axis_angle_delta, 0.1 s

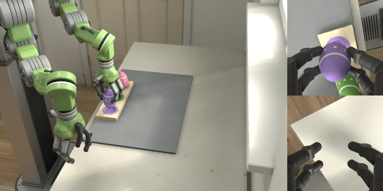R 369 -485 157, 0 0 -100, 39 92 0, 45, tips 19 -30 146, 18 30 146, -18 31 146, -18 -31 147. L 357 -99 104, 1 -1 -100, -95 31 -1, 38, tips 19 26 145, 18 -27 146, -18 -27 146, -18 27 145. Base. Camera 800 -1234 946, -21 79 -57, 97 23 -3

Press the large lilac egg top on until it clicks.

right position: 0.1 -0.1 -0.1; gripper: 4.5; thumb: 0.1 0.0 0.0; index: 0.0 0.1 0.0; middle: 0.0 0.1 0.0; ring: 0.0 0.0 0.0
left position: -0.3 1.2 -0.1; rotation: 0.86 0.50 -0.03 0.7; gripper: 2.3; thumb: -0.1 -2.7 -1.1; index: 0.0 4.0 -1.9; middle: 0.0 4.1 -2.0; ring: 0.0 -4.0 -1.9
